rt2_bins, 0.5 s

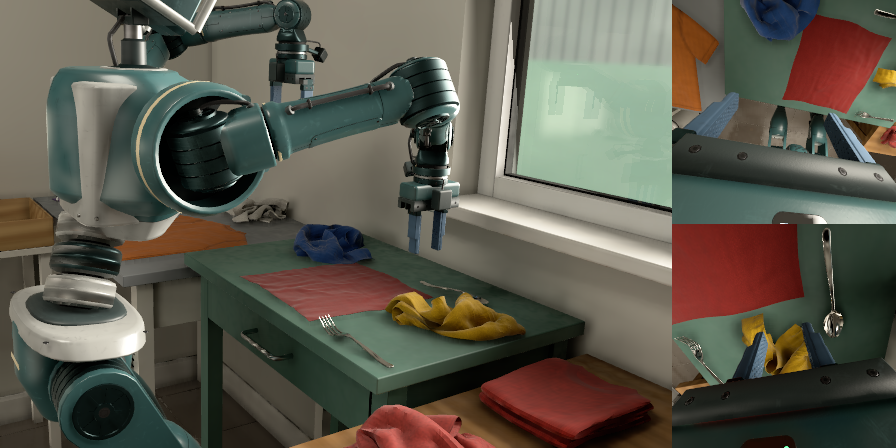R 536 -134 940, 0 0 -100, 100 0 0, 45. L 422 189 1148, 0 0 -100, 0 -100 0, 110. Base. Camera -340 -1106 1291, 55 80 -24, 83 -56 4

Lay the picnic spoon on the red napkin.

0 164 126 104 126 117 128 184 128 128 128 128 128 128 0 128 128 128
